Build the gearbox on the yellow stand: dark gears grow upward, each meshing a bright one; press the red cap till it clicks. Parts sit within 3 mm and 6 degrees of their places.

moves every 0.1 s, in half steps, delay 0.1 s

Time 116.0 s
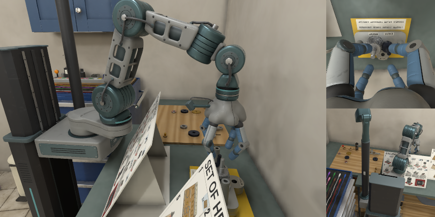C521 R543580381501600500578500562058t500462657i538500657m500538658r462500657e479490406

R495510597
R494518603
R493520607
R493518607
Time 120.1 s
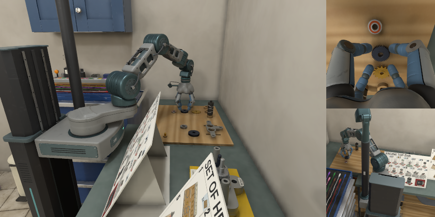C521 R534610547500600500578500562058t500461658i538500657m500538658r461500657e491513498

R498528498
R500530498
R500524500
hold
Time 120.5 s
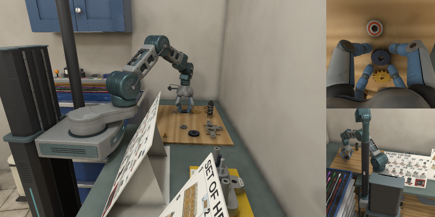C521 R534616547500600500578500562058t500461658i538500657m500538658r461500657e493515499

R500504500
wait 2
R500502500t500506500i495500500m500495500r504500500
R500504500
Rm500495500r504500500
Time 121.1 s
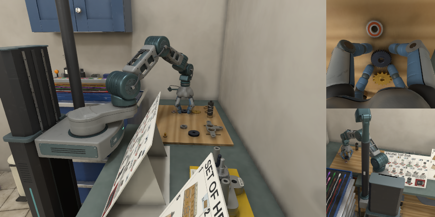C521 R533616547500600500578500562054t500463658i536500657m500537657r463500657e493516499

Rt500506500i495500500m500495500r504500500
Rt500506500i496500500m500495500r504500500
Rt500506500i496500500m500495500r504500500
Rt500506500i495500500m500501500r504500500
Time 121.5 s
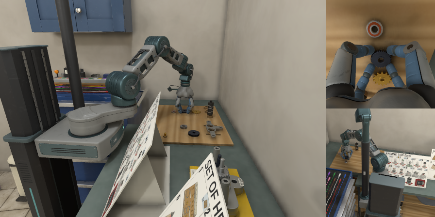C521 R533616547500600500578500562044t500469658i531500657m500532658r468500657e493516499

Rt500502499i499500500m500498499r501500500
Rt500507497i492500497m500489496r508500497
R502502500t500511495i484500493m500480492r516500493
R502492498t500515493i479500490m500476490r521500490
R501478494t500514494r520500491
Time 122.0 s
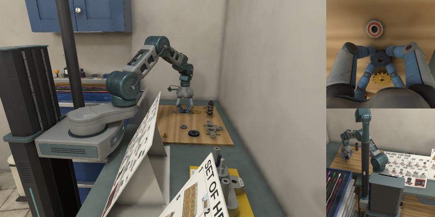C521 R534616547500600500578500562040t500472657i529500657m500531657r470500657e492515499

R502468477
R503466455
R506470427
R506476409
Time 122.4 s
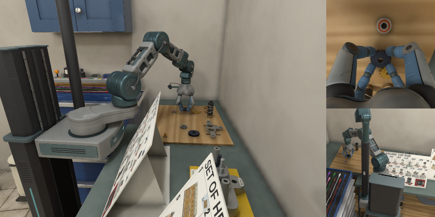C521 R534610537500600500578499562040t500472657i529500657m500531657r470500656e491508491

R508480398
R508480395
R507480393
R507480393
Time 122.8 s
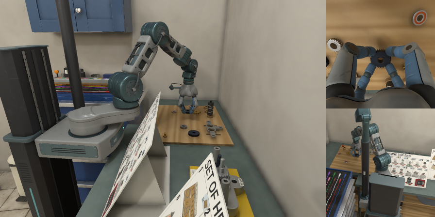C521 R536606515501600501578499563040t500472657i529500657m500531657r470500656e490499476

R509480390
R509480392
R507480393
R507480393
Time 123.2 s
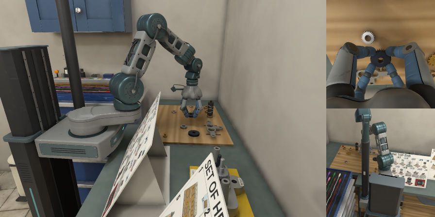C521 R537601492501600501578499563040t500472657i529500657m500531657r470500656e488494460

R507480393
R507482393
R507482393
R509480392
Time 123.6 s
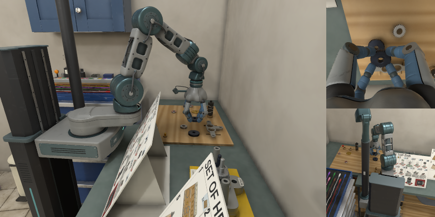C521 R539598469500600500578499563040t500472657i529500657m500531657r470500656e484490446

R509480392
R509480392
R507480393
R507480393
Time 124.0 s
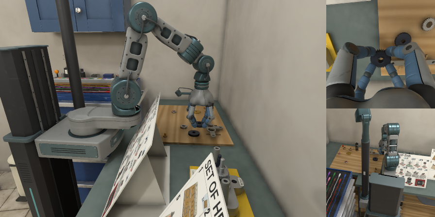C521 R540593446500600500578499563040t500472657i529500657m500531657r470500656e481489434

R507482393
R507482393
R509480392
R509480392t500513495i480501491r520501492
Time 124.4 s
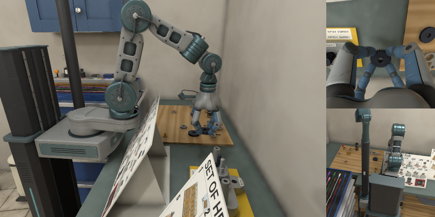C521 R542589423500600500578500563040t500472657i529500657m500531657r470500656e479489424

R509480392i480501491r520501492
R508482395i480501491r520501492
R506482397i480501491r520501491
R507482401i480501491r520501491
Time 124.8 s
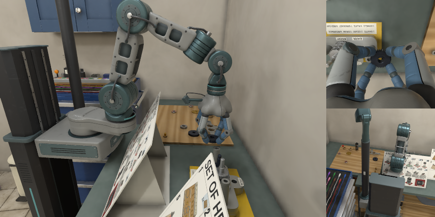C521 R543586400500600500578500563040t500472657i529500657m500531657r470500657e479490414

R507486413i480501491r520501491
R506492429i480502491r520502491
R503500455i480502491r520502491
R501506475i480502491r520502491
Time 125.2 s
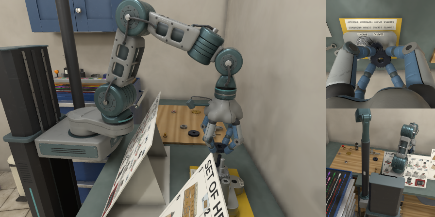C521 R544584384500600500578500563040t500472657i529500657m500531657r470500657e481491407

R500506490i480502491r520502491
Ri480502491r520502491
R500498500i480502491r520502491
Ri480502491r520502491
Ri480502491r520502491
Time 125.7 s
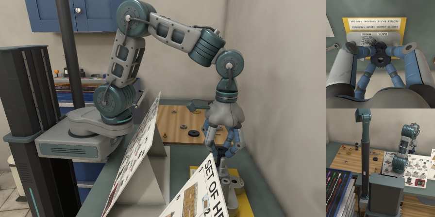C521 R544585383500600500578500562040t500472657i529500657m500531657r470500657e482491406

Ri480502491r520502491
R500502500i480502491r520502491
R500508500i480502491r520502491
R498512500i480502491r520502491
R498516500i480502491r520502491
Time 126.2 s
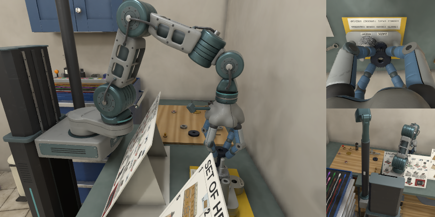C521 R544586383500600500578500562040t500472657i529500657m500531657r470500657e482492406

R498522500i480502491r520502491
R500532500i480502491r520502491
R500536500i480502491r520502491
R500534500t500512495i480502491r520502491
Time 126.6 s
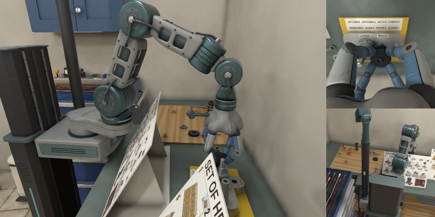C521 R544593383500600500578500562040t500472657i529500657m500531657r470500657e485493405

R500526500i480502491r520502491
R500516500i480502491r520502491
Ri480502491r520502491
R500502500i480502491r520502491
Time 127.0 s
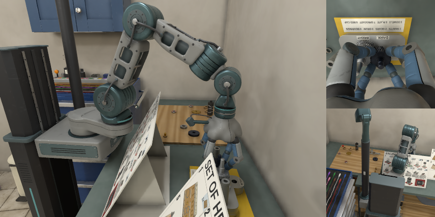C521 R544597383500600500578500562040t500472657i529500657m500531657r470500657e486494404

Ri480502491r520502491
Ri480502491r520502491
Ri480502491r520502491
Rt500506498i489501496m500488496r510501496
R500498500t500499500i501500500m500499500r501500500
R500492500t500498500i502500500m500502500r498500500
R500482500t500496500i504500500m500504500r496500500
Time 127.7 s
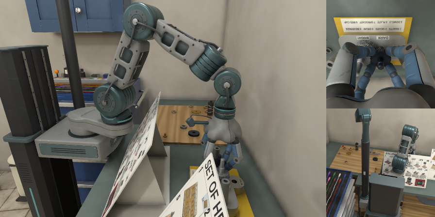C521 R544597383500600500578500562042t500470657i530500657m500532658r469500657e486494404

R499466504
R500450510t500496500i503500500r498500500
R503446526i502500500r499500500
R506458550t500498500i502500500
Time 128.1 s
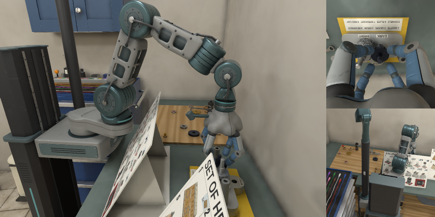C521 R544588385501600500578500562050t500466657i534500657m500535658r466500657e482491407

R507482576r499500500
R504506595
R498520604
R494524605
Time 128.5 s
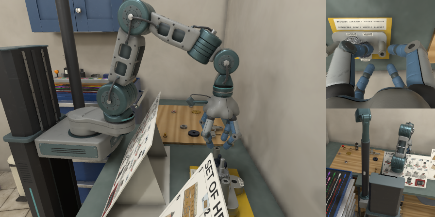C521 R546586401500600500578500562051t500465657i535500657m500535658r465500657e481490416

R488526606
R484526605
R482526604
R479524602
